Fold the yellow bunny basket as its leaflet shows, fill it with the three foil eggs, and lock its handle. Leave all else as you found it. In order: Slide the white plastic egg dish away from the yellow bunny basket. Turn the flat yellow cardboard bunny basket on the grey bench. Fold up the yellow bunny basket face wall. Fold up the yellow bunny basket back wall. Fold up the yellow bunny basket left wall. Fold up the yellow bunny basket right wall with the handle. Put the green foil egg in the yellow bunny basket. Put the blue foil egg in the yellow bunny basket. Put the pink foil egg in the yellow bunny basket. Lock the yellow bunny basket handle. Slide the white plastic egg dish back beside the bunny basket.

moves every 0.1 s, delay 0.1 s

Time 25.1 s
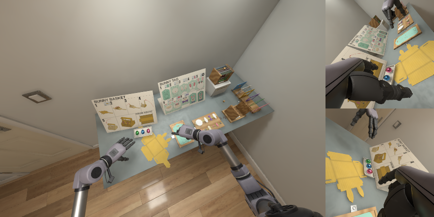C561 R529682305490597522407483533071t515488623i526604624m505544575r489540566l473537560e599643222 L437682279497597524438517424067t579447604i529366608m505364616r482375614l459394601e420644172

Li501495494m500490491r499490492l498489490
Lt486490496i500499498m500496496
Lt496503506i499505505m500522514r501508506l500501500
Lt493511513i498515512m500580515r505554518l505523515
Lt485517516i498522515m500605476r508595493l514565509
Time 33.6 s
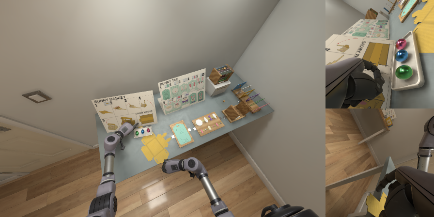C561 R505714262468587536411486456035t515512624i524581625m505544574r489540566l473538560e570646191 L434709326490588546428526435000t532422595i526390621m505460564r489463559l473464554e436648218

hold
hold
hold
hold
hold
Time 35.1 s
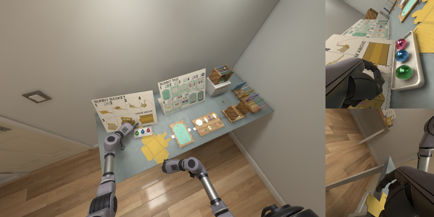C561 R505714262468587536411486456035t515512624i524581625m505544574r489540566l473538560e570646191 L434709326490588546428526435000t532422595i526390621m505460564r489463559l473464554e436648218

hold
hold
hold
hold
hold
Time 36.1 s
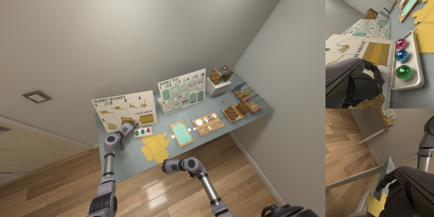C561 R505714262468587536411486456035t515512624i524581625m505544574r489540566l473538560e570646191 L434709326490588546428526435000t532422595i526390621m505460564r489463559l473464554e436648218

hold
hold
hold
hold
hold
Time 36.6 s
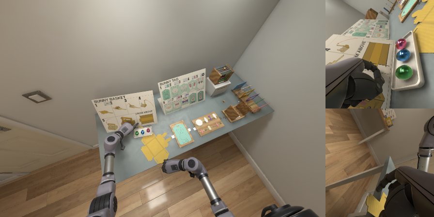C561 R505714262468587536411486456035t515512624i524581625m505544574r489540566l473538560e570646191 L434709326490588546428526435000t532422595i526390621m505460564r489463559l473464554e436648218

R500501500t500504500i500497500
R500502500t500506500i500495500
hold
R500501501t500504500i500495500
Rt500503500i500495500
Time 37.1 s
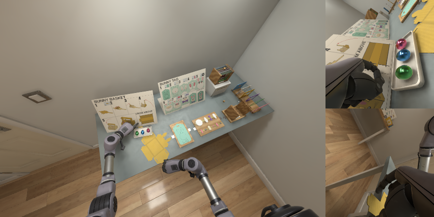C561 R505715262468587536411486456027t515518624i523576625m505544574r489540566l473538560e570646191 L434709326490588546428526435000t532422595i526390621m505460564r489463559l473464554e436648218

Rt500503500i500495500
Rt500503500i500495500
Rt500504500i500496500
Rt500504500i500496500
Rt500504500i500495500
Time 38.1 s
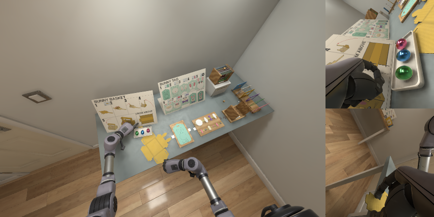C561 R505715262468587536411486456007t515531623i522561624m505544572r489540564l473538557e570646191 L434709326490588546428526435000t532422595i526390621m505460564r489463559l473464554e436648218

Rm500500497r500500497l500500498
Rt502510497m500500497l500500498
Rt502511497i499488496m500500497r500500497l500500498
Rt502512496m500500497l500500498
Rm500500497r500501497l500501498
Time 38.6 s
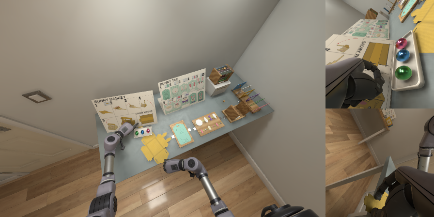C561 R505715262468587536411485456007t514530623i522561624m505544567r489540559l473538554e570646191 L434709326490588546428526435000t532422595i526390621m505460564r489463559l473464554e436648218

R501501499
R502501497i499488495m500500497r500501498l500501498
R504501495
R505501494
R506501493m500501499r500501499l500501499
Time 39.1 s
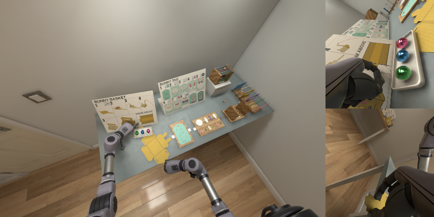C561 R506715261468587537411485456007t513530623i522561624m505544563r488542557l473539552e571646190 L434709326491588546428526435000t532422595i527389621m505460564r489463559l473464554e436648218

R505501493
R505501492 L499501501
R506501492 Li500502501
R506501492
R505501493
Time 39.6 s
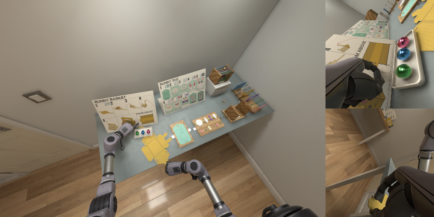C561 R509715258468587536411486456000t515539620i521552620m505545563r488542556l472540551e573645188 L434709326491588546428526436000t532422595i527389621m505460564r489463559l473464554e436648218

Rt502507499i500495499r500501500
R500500500
Rt499489504i501513505m500500503r500499502l500499502 Li500503501
Rt499493504i501510505m500499512r501497510l501498509
Rt499497503i500505504
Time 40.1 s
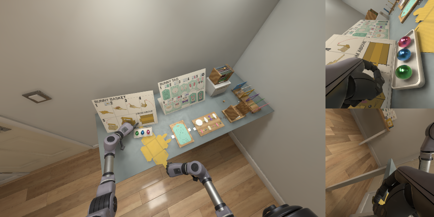C561 R509715257468587536411486456002t515534623i522559624m505544567r488541559l473539554e573644187 L434709326491588546428526435000t532422595i527389621m505460564r489463559l473464554e436648218

Rt500504501
Rt500506500i499495500 Li500503501
Rt500506500i499494500
Rt500505500i499494500
Ri499494499 Li500503501
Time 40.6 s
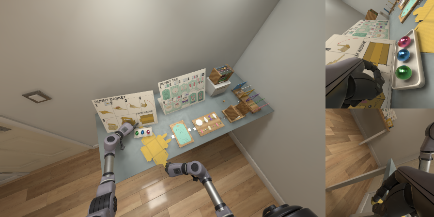C561 R509715257468587536411486456000t515541625i521555626m505544575r489540566l473538560e573644187 L434709326491588546428526435000t532422595i527389621m505460564r489463559l473464554e436648218

Rt501509497i499489496m500500498r500500499l500500499
Rt502516493i499482492m500500497r500500497l500500497 Li500504501
Rt502517493m500500497
Rt502506498i500493497m500500497r500500497l500500498
Rt502501500i500497499m500500497r500500497l500500498
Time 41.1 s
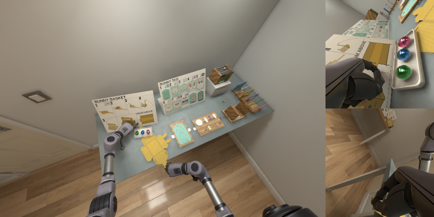C561 R509715257468587536411486456000t513544623i521551625m505544571r489540563l473538557e573644187 L434709326491588546428526435000t532422595i526391621m505460564r489463559l473464554e436648218

Rm500500497l500500498
Ri500497499m500500497r500501498l500500498
Rt501503499l500501499
Li500502501
Rm500500501
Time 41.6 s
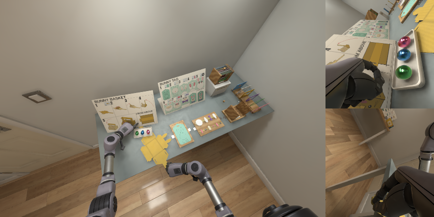C561 R509715257468587536411486456000t514542624i521551626m505544567r488541560l473539555e573644187 L434709326491588546428526435000t532422595i526391621m505460564r489463559l473464554e436648218

Rm500500501
Ri500497499r500500501 Li500501501
hold
hold
hold
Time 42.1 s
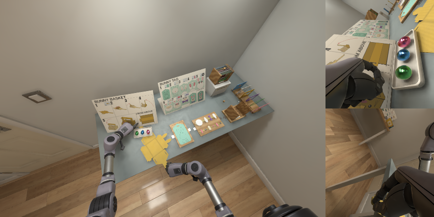C561 R509715257468587536411486456000t514542624i521551626m505544568r488541561l473539555e573644187 L434709326491588546428526435000t532422595i526391622m505460564r489463559l473464554e436648218

Li500501500
Li500500499
Li500500499
Ri500497499 Li500501500
Rt501502498 Li500501501
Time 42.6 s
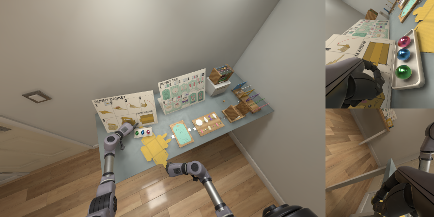C561 R509715257468587536411486456000t514542624i521551626m505544568r488541561l473539555e573644187 L434709326491588546428526435000t532422595i526390621m505460564r489463559l473464554e436648218

L500500501500500500500i500502501
Li500501501
Rt501503499
R500499500t501502499i500499499 Li500499500
R500496500t501492501i501509501m500500502r500499501l500499502
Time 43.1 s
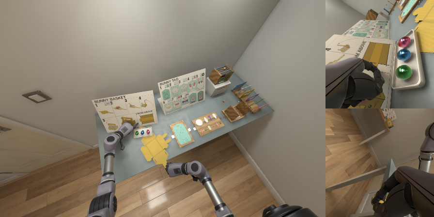C561 R509715257468587536411486456000t514541623i521551625m505544568r488541561l473539555e573644187 L434709326491588546428526436000t532422595i526391622m505460564r489463559l473464554e436648218

R499492502t500477502i502524502m500500505r500499504l500499504
R496488507t500471501i503530501m500500506r500499505l500499504
R491486514t500477500l500500503
R483487524t501489499
R478490532i500502499
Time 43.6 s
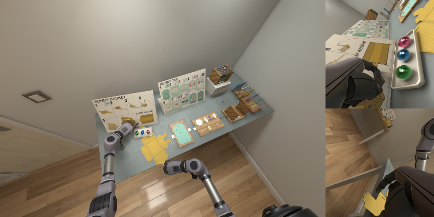C561 R505709263468587537411486456036t514512624i524582626m505544574r489540566l473538559e571646191 L434709326491588546428526435000t532422595i526390622m505460564r489463559l473464554e436648218

R475491535 Li500499499
R475493535500499499500
R474495537501496499500
R474497538501493498500
R475498537502491497500
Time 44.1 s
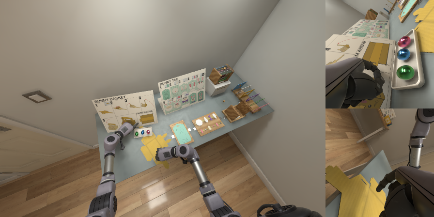C561 R493706281468587536413487452036t515511624i524581626m505544574r489540566l473538559e561651205 L434709327491588546428526435000t532422595i526390621m505460564r489463559l473464554e436648218

R476500536502491497500
R480504529501492497500
R486508521501494498500
R492509511501497499500 Li500501501
R498508503
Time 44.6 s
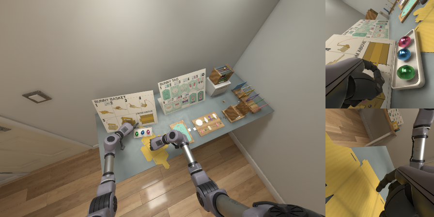C561 R482708297467588534420493440036t515511624i524581626m505544574r489540566l473538559e549652229 L434709327491588546428526435000t532422595i526390621m505460564r489463559l473464554e436648218

R500505500
hold
hold
hold
Li500500499
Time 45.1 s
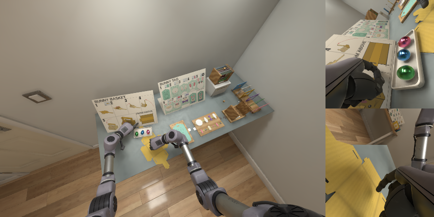C561 R482710297467588534420493440036t515511624i524581626m505544574r489540566l473538559e549652229 L434709327491588546428526435000t532422595i526390622m505460564r489463559l473464554e436648218

Li500499499
hold
Li500500501
hold
hold
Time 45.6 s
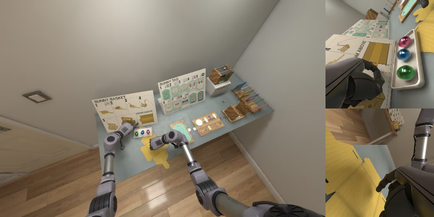C561 R482710297467588534420493440036t515511624i524581626m505544574r489540566l473538559e549652229 L434709327491588546428526435000t532422595i526390622m505460564r489463559l473464554e436648218

Li500499499
hold
hold
Li500501500
Li500501500
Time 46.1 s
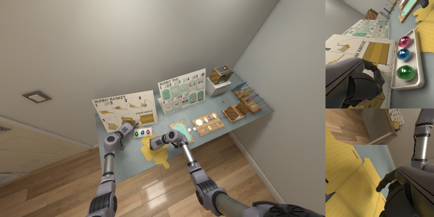C561 R482710297467588534420493440036t515511624i524581626m505544574r489540566l473538559e549652229 L434709327491588546428526435000t532422595i527389621m505460564r489463559l473464554e436648218

hold
hold
hold
hold
hold
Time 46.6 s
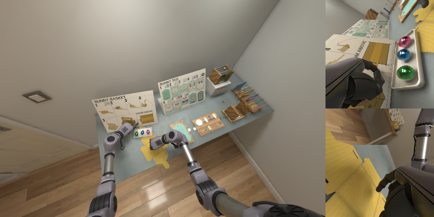C561 R482710297467588534420493440036t515511624i524581626m505544574r489540566l473538559e549652229 L434709327491588546428526435000t532422595i526390621m505460564r489463559l473464554e436648218

hold
hold
hold
hold
hold
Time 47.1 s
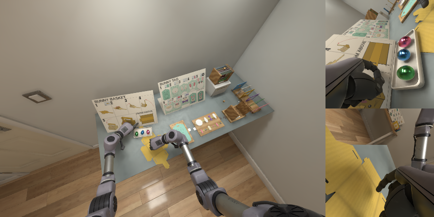C561 R482710297467588534420493440036t515511624i524581626m505544574r489540566l473538559e549652229 L434709327491588546428526435000t532422595i526390621m505460564r489463559l473464554e436648218

hold
hold
hold
hold
hold
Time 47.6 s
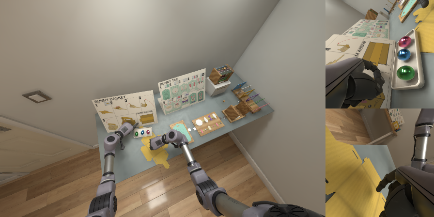C561 R482710297467588534420493440036t515511624i524581626m505544574r489540566l473538559e549652229 L434709327491588546428526435000t532422595i526390621m505460564r489463559l473464554e436648218

hold
hold
R500504501
R500509501
R500510501
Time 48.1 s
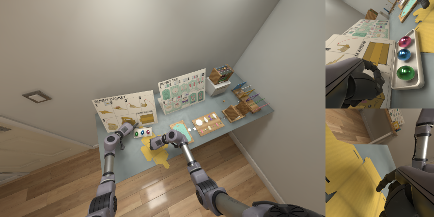C561 R482712297467588534420493440036t515511624i524581626m505544574r489540566l473538559e549652230 L434709327491588546428526435000t532422595i526390621m505460564r489463559l473464554e436648218

R500508501 Li500501501
R500507501 Li500500501
R500506500t500501501
R500506499i500499500
Rt501500501 Li500499499
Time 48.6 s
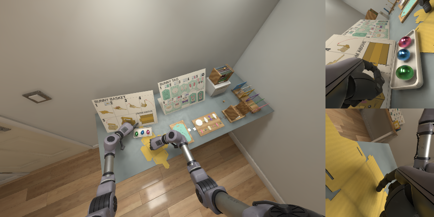C561 R482714297467588534420493440036t514512624i524582626m505544574r489540566l473538559e549652230 L434709327491588546428526435000t532422595i526390622m505460564r489463559l473464554e436648218

Rt502500500 Li500500499
hold
Rt503500500
hold
hold
